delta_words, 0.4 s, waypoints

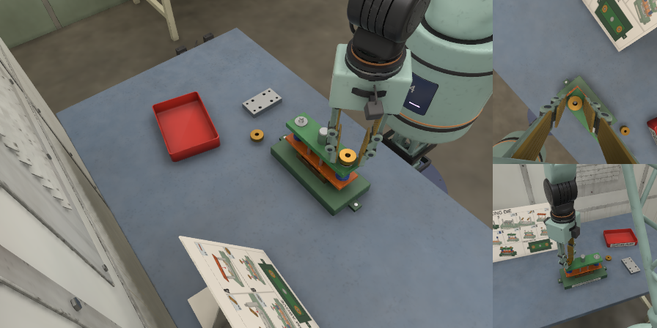R 181 633 480, 0 100 0, -98 0 21, 46. Base. Camera 790, -5 81 59, 100 6 0

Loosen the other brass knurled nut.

R right 0 ccw 4 close 22 B500500500
